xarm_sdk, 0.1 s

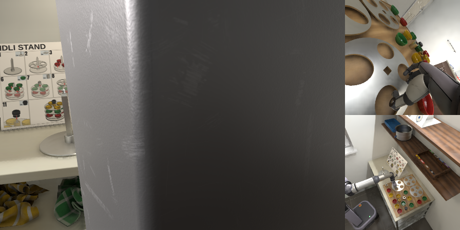R 556 -330 23, 0 0 -100, -38 -93 0, 30, tips 13 10 94, 13 68 94, 6 37 63, -9 34 56. Base. Camera -207 143 384, 79 -50 -35, -54 -84 0
arm.set_servo_cartesian([556.1, -330.1, 23.3, 179.9, 0.1, -22.1])
arm.set_gripper_position(315)
arm.move_thumb(12.9, 10.1, 93.5)
arm.move_index(13.1, 68.4, 93.9)
arm.move_middle(5.5, 36.7, 62.6)
arm.move_ring(-8.7, 33.5, 55.6)
base.move(0.0, 0.0, 0.0)

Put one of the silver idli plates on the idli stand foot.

arm.set_servo_cartesian([556.0, -330.3, 16.5, 179.9, 0.0, -22.1])
arm.set_gripper_position(280)
arm.move_thumb(13.0, 11.6, 90.8)
arm.move_index(13.2, 66.0, 91.8)
arm.move_middle(4.5, 36.7, 62.7)
arm.move_ring(-7.7, 33.5, 55.7)
